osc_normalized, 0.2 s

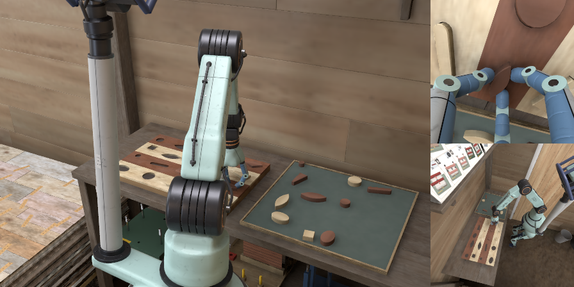R 435 187 43, 0 0 -100, 99 -13 0, 25, tips 0 -20 147, 17 10 147, -19 11 146. Base. Camera -691 -475 904, 74 47 -48, 52 -85 -3

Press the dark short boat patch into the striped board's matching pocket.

[0.000, 0.000, 0.000, 0.000, 0.000, 0.000, 0.59, 0.000, -0.024, 0.003, 0.025, 0.015, 0.003, -0.023, 0.019, 0.003, 0.000, 0.000, 0.000]
